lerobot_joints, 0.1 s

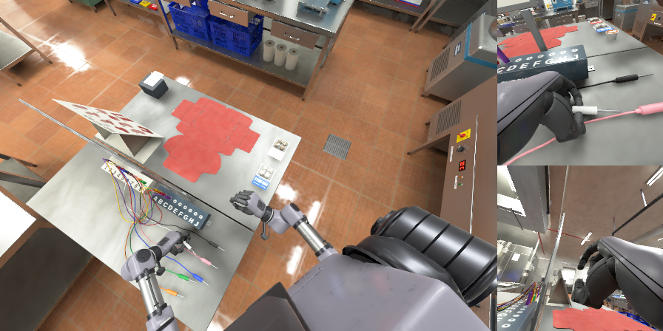R joints -33 -3 106 137 -45 -118, 333 -35 175, 73 63 -28, 44 -10 89, 8, tips 15 30 108, 22 63 109, 5 43 74, -11 40 66, -27 38 60. L joints -7 17 92 58 -81 -46, 320 243 -4, -36 -23 -90, -63 77 6, 0, tips 13 -35 107, 22 -55 108, 5 -43 70, -11 -40 62, -27 -38 56. Torso joints 576. Base. Head -34 69. Camera 206 -32 861, 30 -20 -93, -57 -82 0
{"right_j1.pos": -32.8, "right_j2.pos": -3.4, "right_j3.pos": 105.5, "right_j4.pos": 137.3, "right_j5.pos": -45.1, "right_j6.pos": -118.5, "right_grip.pos": 8, "right_thumb_x.pos": 15.3, "right_thumb_y.pos": 30.2, "right_thumb_z.pos": 108.1, "right_index_x.pos": 22.3, "right_index_y.pos": 63.0, "right_index_z.pos": 109.4, "right_middle_x.pos": 5.0, "right_middle_y.pos": 43.5, "right_middle_z.pos": 74.3, "right_ring_x.pos": -11.3, "right_ring_y.pos": 40.0, "right_ring_z.pos": 66.0, "right_little_x.pos": -27.0, "right_little_y.pos": 37.6, "right_little_z.pos": 59.6, "left_j1.pos": -6.8, "left_j2.pos": 17.1, "left_j3.pos": 92.4, "left_j4.pos": 57.8, "left_j5.pos": -81.0, "left_j6.pos": -45.8, "left_grip.pos": 0, "left_thumb_x.pos": 12.6, "left_thumb_y.pos": -35.0, "left_thumb_z.pos": 107.1, "left_index_x.pos": 21.6, "left_index_y.pos": -55.1, "left_index_z.pos": 108.1, "left_middle_x.pos": 5.0, "left_middle_y.pos": -43.4, "left_middle_z.pos": 70.0, "left_ring_x.pos": -11.4, "left_ring_y.pos": -40.5, "left_ring_z.pos": 61.7, "left_little_x.pos": -27.2, "left_little_y.pos": -37.9, "left_little_z.pos": 56.1, "t1.pos": 576.5, "forward.pos": 0.0, "left.pos": 0.0, "turn_left.pos": 0.0, "pan.pos": -34.4, "tilt.pos": 68.8}

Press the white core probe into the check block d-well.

{"right_j1.pos": -32.8, "right_j2.pos": -3.5, "right_j3.pos": 105.5, "right_j4.pos": 137.2, "right_j5.pos": -45.1, "right_j6.pos": -118.4, "right_grip.pos": 9, "right_thumb_x.pos": 15.1, "right_thumb_y.pos": 30.1, "right_thumb_z.pos": 107.7, "right_index_x.pos": 22.1, "right_index_y.pos": 63.1, "right_index_z.pos": 109.5, "right_middle_x.pos": 5.0, "right_middle_y.pos": 43.5, "right_middle_z.pos": 74.4, "right_ring_x.pos": -11.6, "right_ring_y.pos": 40.8, "right_ring_z.pos": 65.6, "right_little_x.pos": -27.5, "right_little_y.pos": 38.3, "right_little_z.pos": 59.0, "left_j1.pos": -6.7, "left_j2.pos": 18.1, "left_j3.pos": 94.9, "left_j4.pos": 58.5, "left_j5.pos": -82.3, "left_j6.pos": -43.6, "left_grip.pos": 0, "left_thumb_x.pos": 18.6, "left_thumb_y.pos": -54.0, "left_thumb_z.pos": 97.1, "left_index_x.pos": 20.6, "left_index_y.pos": -38.1, "left_index_z.pos": 97.1, "left_middle_x.pos": 5.0, "left_middle_y.pos": -43.4, "left_middle_z.pos": 67.0, "left_ring_x.pos": -11.4, "left_ring_y.pos": -40.5, "left_ring_z.pos": 58.7, "left_little_x.pos": -27.2, "left_little_y.pos": -38.0, "left_little_z.pos": 54.9, "t1.pos": 576.5, "forward.pos": 0.2, "left.pos": 0.2, "turn_left.pos": 0.0, "pan.pos": -34.4, "tilt.pos": 68.8}
